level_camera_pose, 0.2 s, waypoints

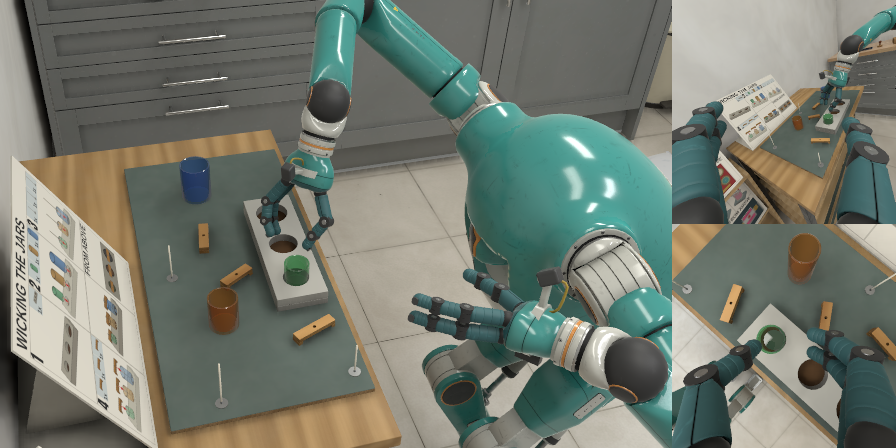R -38 924 1091, -24 88 -40, -87 -1 49, 50, tips 0 -34 145, 12 33 147, -12 33 146. L 173 728 756, -82 7 56, 55 33 77, 126, tips 0 75 145, 12 -74 147, -12 -74 147. Camera 1040, 3 64 77, 100 -4 0
R491731523476588460413499549050t500500500i500500500m500500500 L543682439418507556555533577126t500500500i500500500m500500500

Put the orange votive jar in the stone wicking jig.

R490731523476588460413499549051
